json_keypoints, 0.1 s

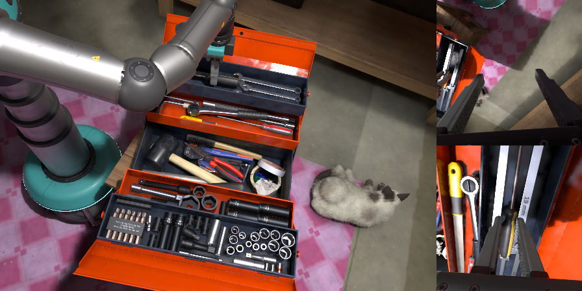R 484 -152 189, 3 -1 -100, 46 89 0, 21. L 398 118 442, 0 0 -100, 0 100 0, 80. Camera 228 -680 897, 24 41 -88, 93 -35 9
{"right": {"points": [481.0, -151.2, 308.8, 474.9, -170.6, 188.7, 493.8, -134.3, 188.9]}, "left": {"points": [398.2, 118.1, 562.2, 398.1, 168.1, 442.2, 398.2, 68.1, 442.1]}}

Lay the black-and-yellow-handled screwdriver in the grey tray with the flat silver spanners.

{"right": {"points": [480.8, -151.0, 294.8, 480.0, -160.8, 174.7, 489.4, -143.1, 174.9]}, "left": {"points": [398.2, 118.1, 562.1, 398.0, 168.2, 442.2, 398.1, 68.2, 442.1]}}
